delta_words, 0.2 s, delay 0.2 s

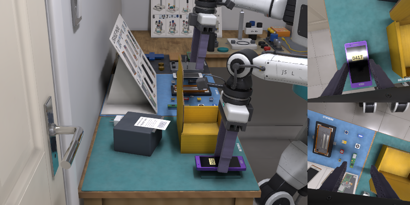R 142 396 1272, -11 99 0, 15 2 -99, 66. L 171 532 878, -13 99 0, 2 0 100, 58. Base. Camera 1355, 0 39 92, 100 0 0

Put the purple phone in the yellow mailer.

R left 76 up 44 near 1 tipnear 1 cw 6 tipleft 4 L left 1 up 53 away 57 cw 21 close 8
